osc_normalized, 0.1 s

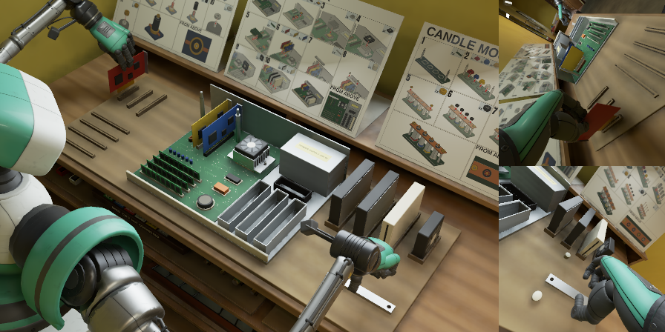R 460 -507 59, 0 -1 -100, 100 0 0, 18, tips 17 24 107, 17 70 107, 6 44 74, -10 40 66, -21 39 59. L 646 364 116, 34 0 -94, 0 100 0, 0, tips 15 -40 124, 24 -52 125, 7 -51 126, -10 -40 63, -21 -39 57. Base. Camera -251 -771 1026, 58 45 -68, 61 -79 0

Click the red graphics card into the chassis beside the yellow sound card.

[0.000, 0.000, 0.000, 0.000, 0.000, 0.000, 0.62, 0.000, 0.000, 0.000, 0.000, 0.000, 0.000, 0.000, 0.000, 0.000, 0.000, 0.000, 0.000, 0.000, 0.000, 0.000, -0.011, -0.108, 0.074, 0.002, -0.015, 0.001, 1.00, 0.000, 0.000, 0.000, 0.000, 0.000, 0.000, 0.000, 0.000, 0.000, 0.000, 0.000, 0.000, 0.000, 0.000, 0.000, 0.000, 0.000, 0.000]
